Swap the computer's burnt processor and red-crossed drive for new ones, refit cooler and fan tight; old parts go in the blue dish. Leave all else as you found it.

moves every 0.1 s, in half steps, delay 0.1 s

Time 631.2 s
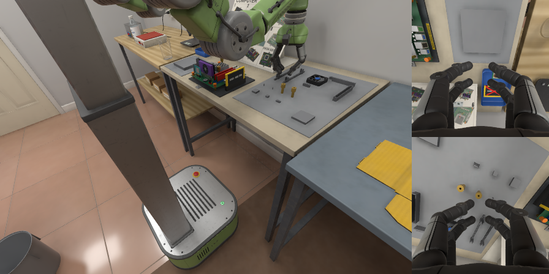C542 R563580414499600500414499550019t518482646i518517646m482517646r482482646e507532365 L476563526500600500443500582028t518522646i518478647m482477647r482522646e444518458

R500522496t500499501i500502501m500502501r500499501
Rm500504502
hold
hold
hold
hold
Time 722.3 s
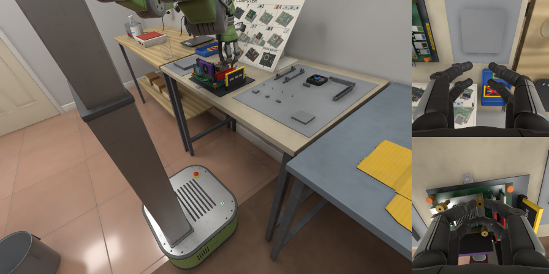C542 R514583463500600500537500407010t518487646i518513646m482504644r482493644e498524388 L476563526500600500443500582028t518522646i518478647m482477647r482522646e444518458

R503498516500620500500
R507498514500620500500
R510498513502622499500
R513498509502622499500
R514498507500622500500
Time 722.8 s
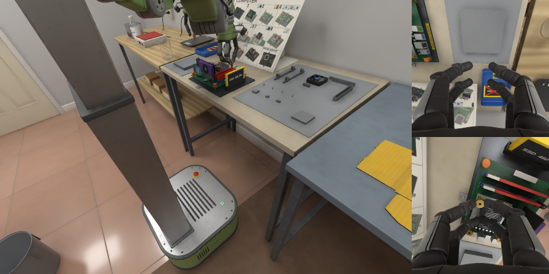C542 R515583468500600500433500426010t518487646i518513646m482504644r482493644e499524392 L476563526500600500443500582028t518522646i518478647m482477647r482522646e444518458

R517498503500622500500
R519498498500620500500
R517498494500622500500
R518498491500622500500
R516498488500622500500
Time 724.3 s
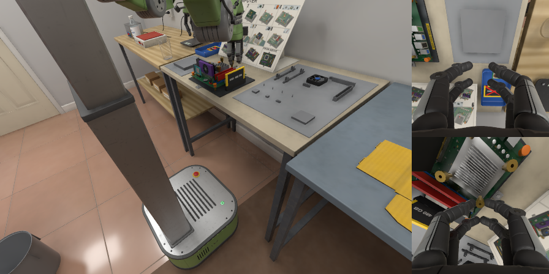C542 R523583464500600500521500598014t518485646i518515647m482506644r482491644e501529390 L476563526500600500443500582028t518522646i518478647m482477647r482522646e444518458

R496498515500378500500t500497500i500502500m500503500r500497500
R491498513500378500500t500499500r500498500
R488498512501380502500m500504501r500497501
R485498509501380502500i500502500m500507501r500496501
R483498506502380499500t500499500m500507502r500495502
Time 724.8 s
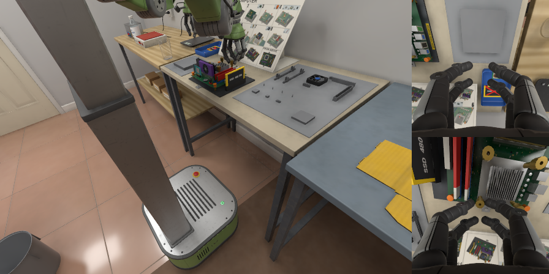C542 R521583468500600500423500563018t518483646i518517647m482509644r482488644e501526394 L476563526500600500443500582028t518522646i518478647m482477647r482522646e444518458

R482498500502378499500m500506502r500495502
R480498496500378500500m500504501
R481498491500378500500
R484498490500380500500r500499500
R487498486500380500500r500499500
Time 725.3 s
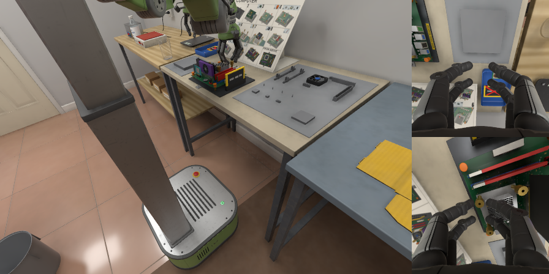C542 R516583469500600500409500459021t518482646i518518647m482518646r482483647e499524393 L476563526500600500443500582028t518522646i518478647m482477647r482522646e444518458

R488500484500380500500
R491500480500378500500
R494498478500378500500
R501498478500378500500
R504500480500378500500
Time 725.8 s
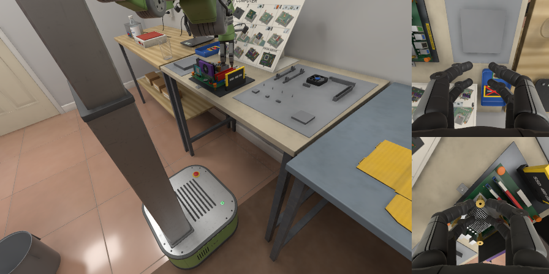C542 R514583465500600500496500400021t518482646i518518647m482518646r482482647e498524389 L476563526500600500443500582028t518522646i518478647m482477647r482522646e444518458

R509500481500378500500
R512498483500380500500t500502500i500498500m500498500r500502500
R514498487500380500500i500495499m500496499r500504499
R515498489500388500500t500506498i500490497m500491497r500510497
R510500493500428500500t500503500i500496500m500497500r500504500
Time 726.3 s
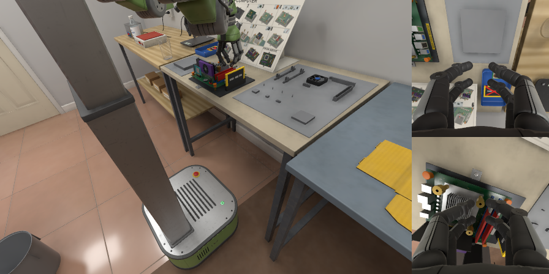C542 R516583461500600500588500452017t518483646i518517647m482516646r482483646e498523386 L476563526500600500443500582028t518522646i518478647m482477647r482522646e444518458

Rt500503501i500501501m500498502r500503501
R499498498t500497501m500499502r500501502
Rt500501500i500497499m500499500r500501500
Rt500506497i500489496m500493496r500507496
Rt500512496i500482493m500486493r500514493
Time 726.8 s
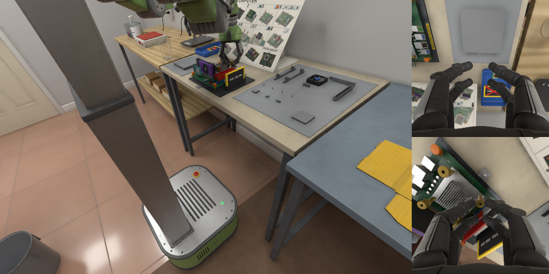C542 R518583460500600500598500482015t518484647i518515647m482512647r482489647e498522385 L476563526500600500443500582028t518522646i518478647m482477647r482522646e444518458

Rt500513495i500479491m500484492r500516492
Rt500512495m500488494r500512494
R499498498500508500500t500513494i500480491m500488494r500513494
R494500501500544500500
R488500503500582500500
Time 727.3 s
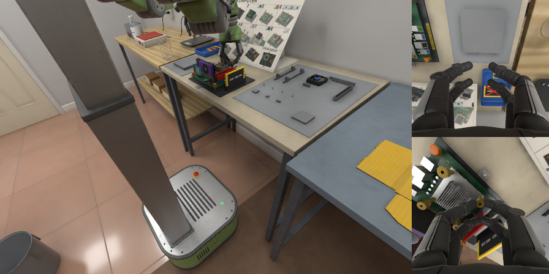C542 R518583460500600500598500479010t518487646i518513646m482506643r482495643e498522385 L476563526500600500443500582028t518522646i518478647m482477647r482522646e444518458

R486498507500604500500
R486498509500610500500
R490500511500610500500
R493500512500610500500
R495498513502610499500
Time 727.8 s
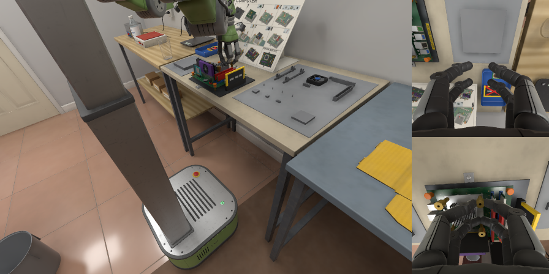C542 R515583463500600500546500411009t518487646i518513646m482506643r482495643e498524388 L476563526500600500443500582028t518522646i518478647m482477647r482522646e444518458

R498498514502610499500
R502498514500610500500
R506498513500610500500
R510498511500610500500
R511498510502612499500
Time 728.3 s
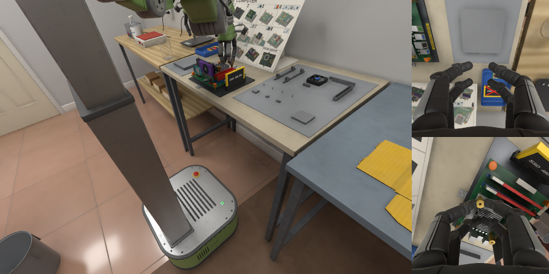C542 R515583467500600500449500414009t518487646i518513646m482506643r482495643e498524392 L476563526500600500443500582028t518522646i518478647m482477647r482522646e444518458

R514498507502612499500
R515498504500610500500
R515498499500610500500
R514498498500602500500
R510498498500566500500
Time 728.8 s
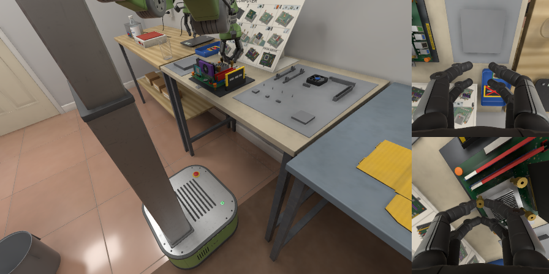C542 R518583469500600500400500497009t518487646i518513646m482506643r482495643e500525394 L476563526500600500443500582028t518522646i518478647m482477647r482522646e444518458

hold
R501498497502504499500
hold
hold
R506498495500542500500
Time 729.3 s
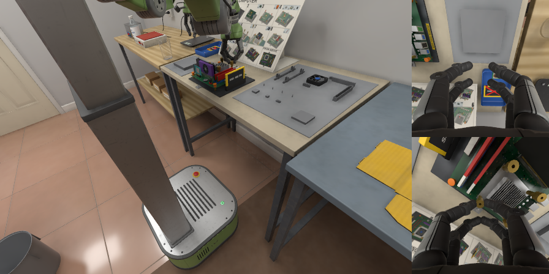C542 R520583469500600500404500526009t518487646i518513646m482506643r482495643e501525394 L476563526500600500443500582028t518522646i518478647m482477647r482522646e444518458

R510498493500578500500
R508498494500562500500
R502498495500524500500
hold
hold
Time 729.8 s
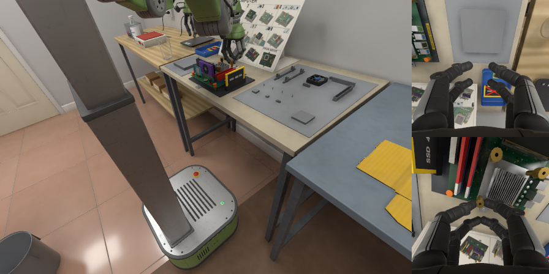C542 R521583468500600500420500560009t517487646i518513646m482506643r482495643e501526394 L476563526500600500443500582028t518522646i518478647m482477647r482522646e444518458

R503498492500542500500i499480491r500512494
R507498488500580500500i499480491
R506498490500562500500i498480491
R502498495500524500500i498480491
Ri498480490
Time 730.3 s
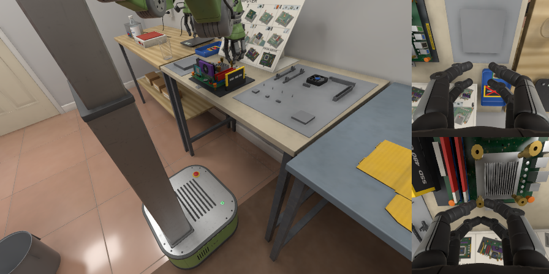C542 R522583467500600500447500585010t517487646i518513646m482506643r482495643e501527393 L476563526500600500443500582028t518522646i518478647m482477647r482522646e444518458

Ri498480490
Ri498480490
Ri498480491
Ri498480491
Rt501511495i498483492m500489495r500510495
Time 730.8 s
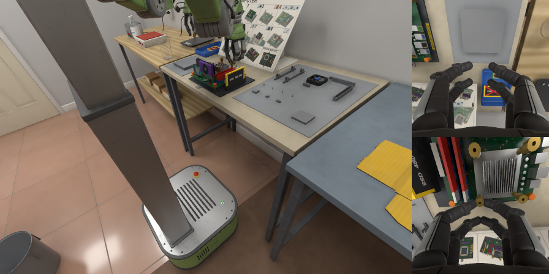C542 R523583467500600500449500586010t517487646i518513646m482506644r482495644e501527393 L476563526500600500443500582028t518522646i518478647m482477647r482522646e444518458

Rt501505498i499493497m500495498r500504498
Rt500499500i500501500m500501500r500499500
Rt500499500m500501500
Rt500498500i500501500m500502500r500499500
R498484496t500498500i500501500m500502500r500498500
R499464498t500497500i500503500m500503500r500497500
R501456497
R501460497m500505501r500493501
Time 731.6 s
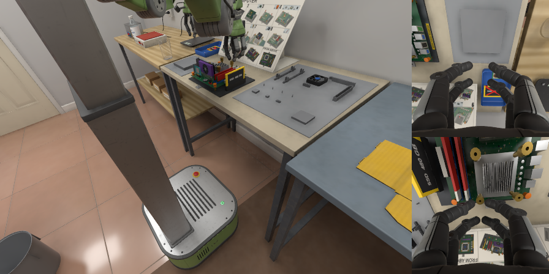C542 R522579467500600500449500586018t517483646i518517647m482510644r482491644e501526393 L476563526500600500443500582028t518522646i518478647m482477647r482522646e444518458

R503468496t501500500m500506502r500493502
R508472494t501499500i500501500m500507502r500493502
R520480486i500501500r500495501
R534488478t500498500i500502500m500504501r500496501
R553496466t500497501i500503500m500504501r500495501
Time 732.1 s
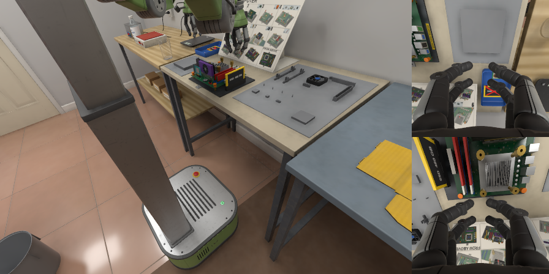C542 R525572465500600500449500586021t518481646i518518647m482518646r482483646e502524393 L476563526500600500443500582028t518522646i518478647m482477647r482522646e444518458

R569498459i500502500r500497501
R580500454500498500500t500496500i500505500m500505500r500495500
R584500449t500499500i500501500m500501500r500499500
R588500447500498500500t500495500i500506500m500506500r500494500
R588500447t500499500i500501500m500501500r500498500
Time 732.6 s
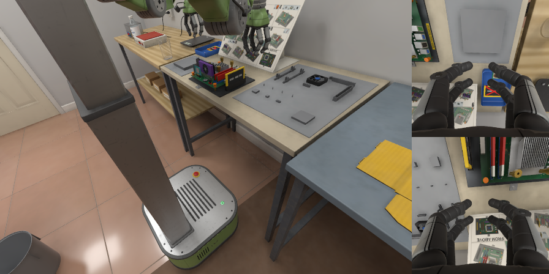C542 R545572454500600500448500585030t518477647i518523647m482522647r482478647e509525388 L476563526500600500443500582028t518522646i518478647m482477647r482522646e444518458

R588500447499498498500t500494500i500506500m500506500r500494500
R586502448499498498500t500499500i500501500m500501500r500499500
R588502447t500494500i500506500m500506500r500494500
R588500447499498498500t500499500i500501500m500501500r500499500
R588500447t500494500i500506500m500506500r500494500
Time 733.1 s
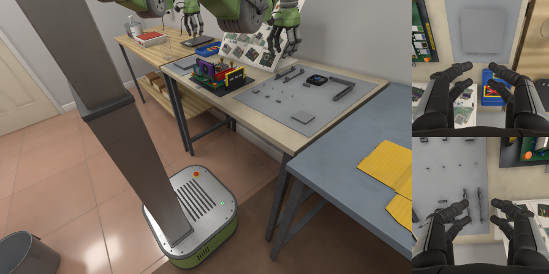C542 R569572441499600500447500585042t518471647i518529647m482528647r482471647e518524384 L476563526500600500443500582028t518522646i518478647m482477647r482522646e444518458

R586500448500498500500t500499500i500501500m500501500r500499500
R584500449500498500500t500494500i500506500m500506500r500494500
R581502451t500499500i500501500m500502500r500499500
R571508458t500494500i500506500m500507500r500494500
R554518465t500499500i500502500m500502500r500498500
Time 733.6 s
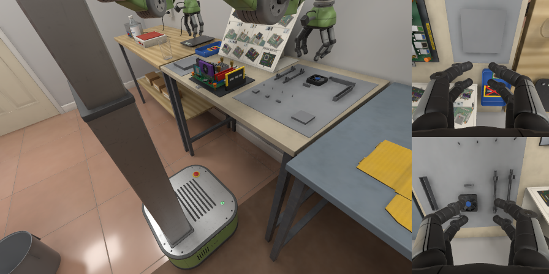C542 R591573428499600500445499584051t518466647i518533647m482533647r482467647e530520382 L476563526500600500443500582028t518522646i518478647m482477647r482522646e444518458

R537534476t500495500i500507500m500506500r500493500
R524548484501500497500t500499500i500502500m500501500r500498500
R509548491t500495500i500506500m500506500r500494500
R500542496
R497524499
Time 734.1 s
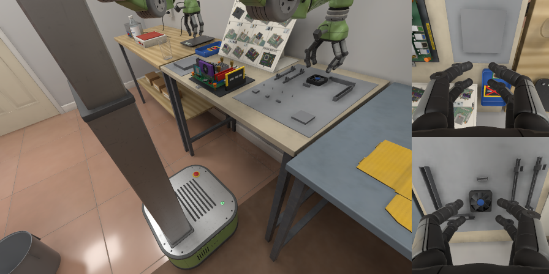C542 R599584424499600500445500584063t518460647i518540647m482539647r482460647e535519381 L476563526500600500443500582028t518522646i518478647m482477647r482522646e444518458

hold
R497500499
hold
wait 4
R499514498
R499530498
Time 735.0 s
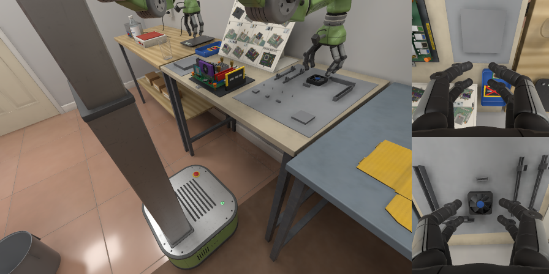C542 R599586424500600500445500584067t518459647i518542647m482542647r482458647e535520381 L476563526500600500443500582028t518522646i518478647m482477647r482522646e444518458

R499534498
R499530498
R498528496
R498522496
R499510498
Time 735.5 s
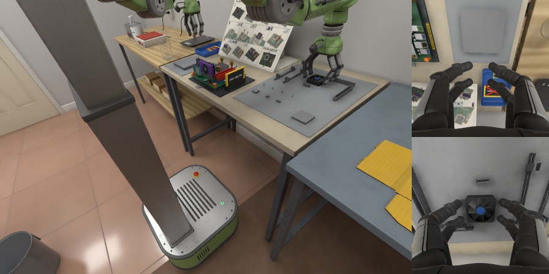C542 R599595424500600500445500584067t518459647i518542647m482542647r482458647e536520381 L476563526500600500443500582028t518522646i518478647m482477647r482522646e444518458

R497502499
hold
hold
Rt500503500i500497500m500497500r500503500
Rt500508500i500492500m500492500r500508500
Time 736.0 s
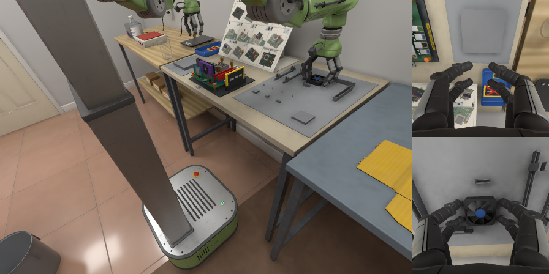C542 R599596424500600500445500584067t518459647i518542647m482542647r482458647e536520381 L476563526500600500443500582028t518522646i518478647m482477647r482522646e444518458

Rt500501500i500498500m500498500r500502500
Rt500507498i500489498m500489498r500511498
Rt500517496i500477495m500477495r500523495
Rt500525493i500466489m500466489r500534489
Rt500524493i500466489m500466489r500534489
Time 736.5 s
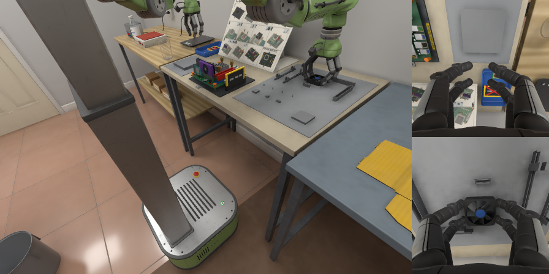C542 R599596424500600500445500584052t518466646i518534646m482534646r482466646e536520381 L476563526500600500443500582028t518522646i518478647m482477647r482522646e444518458

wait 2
R499484498
R499468498
R499456498
R496450497
R497434499
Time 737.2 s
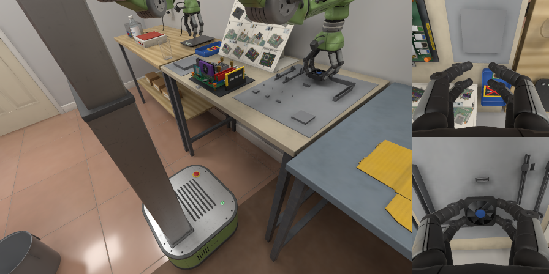C542 R599589424500600500445500584052t518466646i518534646m482534646r482466646e535520381 L476563526500600500443500582028t518522646i518478647m482477647r482522646e444518458

R496424500
R486426504
R476440509
R461456516498498501500
R445470524
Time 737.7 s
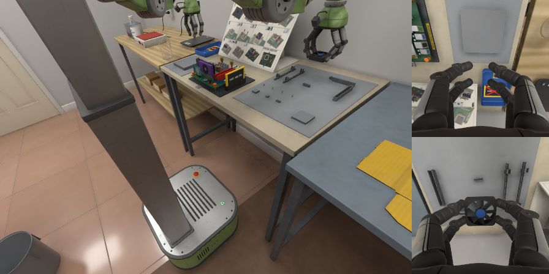C542 R596572426501600501445500584052t518466646i518534646m482534646r482466646e533519381 L476563526500600500443500582028t518522646i518478647m482477647r482522646e444518458

R427484532
R414494538
R404500541
R401498542
R401498544
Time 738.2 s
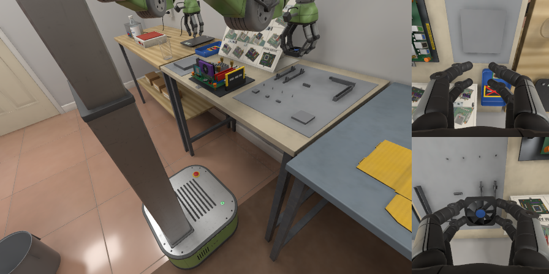C542 R574569435501600500444501583052t518466646i518534646m482534646r482466646e522523382 L476563526500600500443500582028t518522646i518478647m482477647r482522646e444518458

R400500545501498502500
R399500543
R401498542
R401498542
R401498544
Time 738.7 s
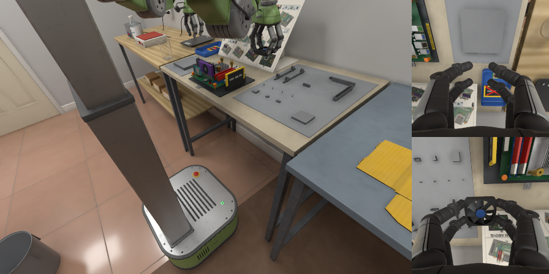C542 R548569448501600500444500583052t518466646i518534646m482534646r482466646e510526383 L476563526500600500443500582028t518522646i518478647m482477647r482522646e444518458

R399498543
R401498542
R401498542501498502500
R403498543
R414498538
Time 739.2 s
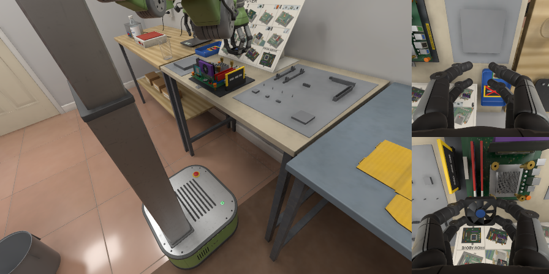C542 R521569460500600500443501582052t518466646i518534646m482534646r482466646e501527387 L476563526500600500443500582028t518522646i518478647m482477647r482522646e444518458

R426498530
R444506522
R463514515
R479524508
R489526501
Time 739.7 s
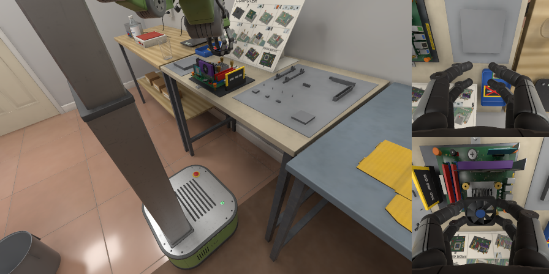C542 R506572467500600500443500582052t518466646i518534646m482534646r482466646e496526392 L476563526500600500443500582028t518522646i518478647m482477647r482522646e444518458

R496518497
hold
hold
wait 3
R500498496
hold
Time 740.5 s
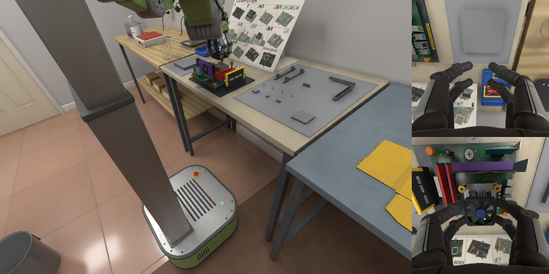C542 R505575467500600500443500582052t518466646i518534646m482534646r482466646e495527392 L476563526500600500443500582028t518522646i518478647m482477647r482522646e444518458

hold
R501498497
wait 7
R498514496
R497526495500502500500
R497528495
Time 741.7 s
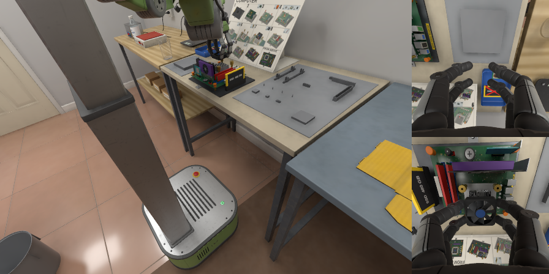C542 R505576467500600500443500582052t518466646i518534646m482534646r482466646e495527392 L476563526500600500443500582028t518522646i518478647m482477647r482522646e444518458

R498522496
R499518498
R499516498
R501510497
hold
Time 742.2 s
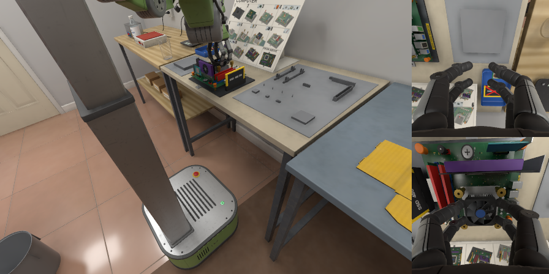C542 R505582467500600500444500583052t518466646i518534646m482534646r482466646e495529391 L476563526500600500443500582028t518522646i518478647m482477647r482522646e444518458

hold
hold
R498500496
R499506498
R499512498
R498514496
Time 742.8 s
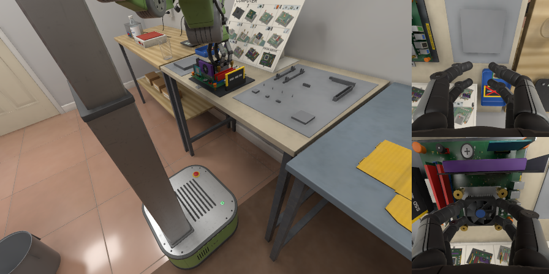C542 R505583467500600500444500583052t518466646i518534646m482534646r482466646e495529391 L476563526500600500443500582028t518522646i518478647m482477647r482522646e444518458

R500514496
R500518496
R500520496
R500522496
R500520496
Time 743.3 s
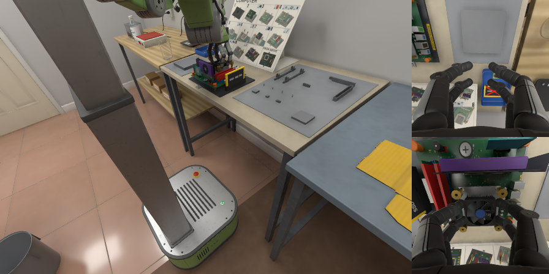C542 R505584467500600501444499583052t518466646i518534646m482534646r482466646e495529391 L476563526500600500443500582028t518522646i518478647m482477647r482522646e444518458

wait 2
R500514496
R500510496
R500504496
R499500494
R499496494
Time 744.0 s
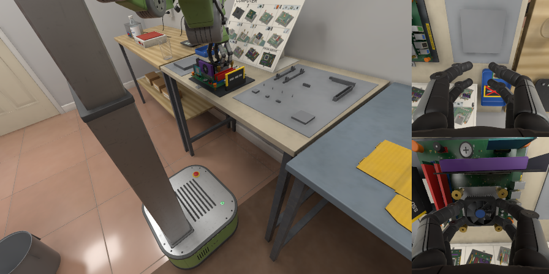C542 R505584467500600500444500583052t518466646i518534646m482534646r482466646e495529391 L476563526500600500443500582028t518522646i518478647m482477647r482522646e444518458

R497492495
hold
R498492496500500500500
hold
hold
R498498496
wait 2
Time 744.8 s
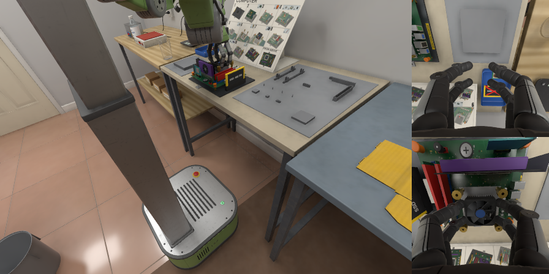C542 R505584467500600500444500583052t518466646i518534646m482534646r482466646e495529390 L476563526500600500443500582028t518522646i518478647m482477647r482522646e444518458

hold
R499498498500500500500
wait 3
Rt500522494i500468490m500469490r500531490
R500494496t500511498i500484497m500484497r500516497
R500492496t500499500i500500501m500500501r500500501
Ri500501500m500501500r500499500
Rt500499500i500501500m500501500r500499500
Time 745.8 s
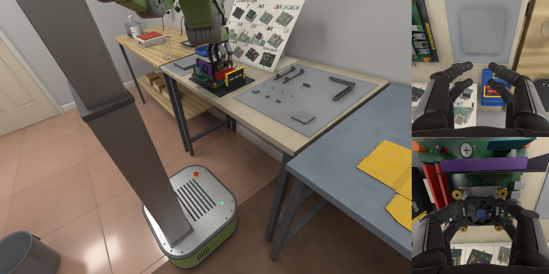C542 R505584467500600500444500583054t518465646i518535647m482535646r482465646e495529390 L476563526500600500443500582028t518522646i518478647m482477647r482522646e444518458

Rt500498500i500501499m500501499r500499499
R498492496t500497500i500502500m500502500r500497500
R499478498t500495500i500505500m500505500r500494500
R499458498
R501442497
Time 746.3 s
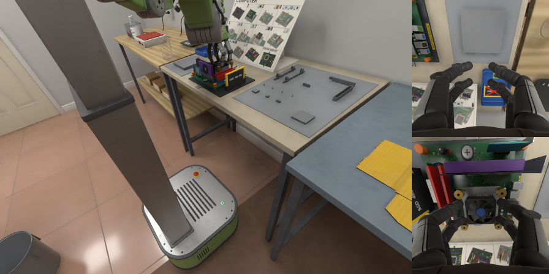C542 R505582467500600500444500583062t518461646i518539647m482539646r482461646e495529390 L476563526500600500443500582028t518522646i518478647m482477647r482522646e444518458

R502436495t500498501
R506444490497500499500
R512454483
R523472469
R537484456
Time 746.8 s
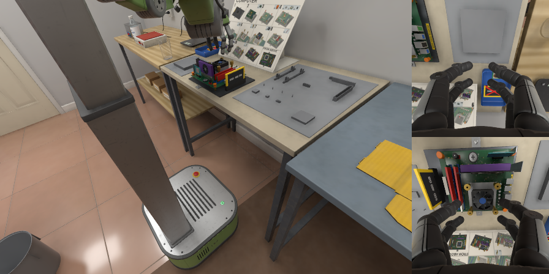C542 R506567465500600500444500583068t518458647i518542647m482542646r482458646e495526391 L476563526500600500443500582028t518522646i518478647m482477647r482522646e444518458

R551492439
R559494428
R566496420
R571496416
R570498414
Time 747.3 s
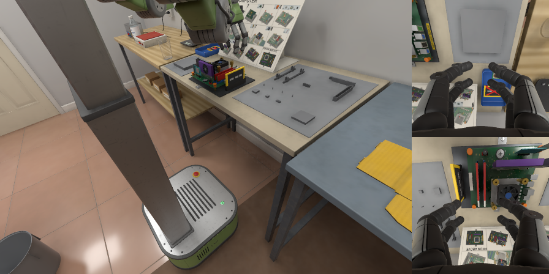C542 R520565449500600500444500583068t518458647i518542647m482542646r482458646e498527380 L476563526500600500443500582028t518522646i518478647m482477647r482522646e444518458

R570498414
R573496415
R573496415
R570498414
R570498414
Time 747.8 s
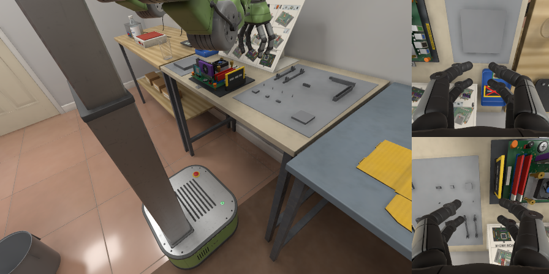C542 R539564428500600500444500583068t518458647i518542647m482542646r482458646e500527366 L476563526500600500443500582028t518522646i518478647m482477647r482522646e444518458

R571496416
R571496416
R565498423
R556498432
R542498449
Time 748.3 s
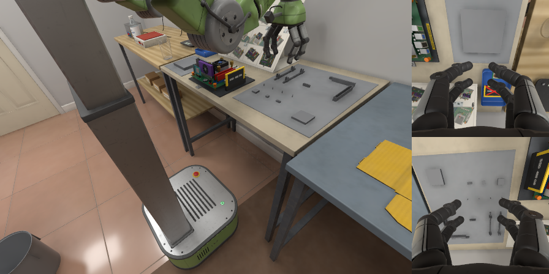C542 R557563406500600500444500583068t518458647i518542647m482542646r482458646e501526360 L476563526500600500443500582028t518522646i518478647m482477647r482522646e444518458

R531498463
R517498479
hold
hold
R497500499500500500500
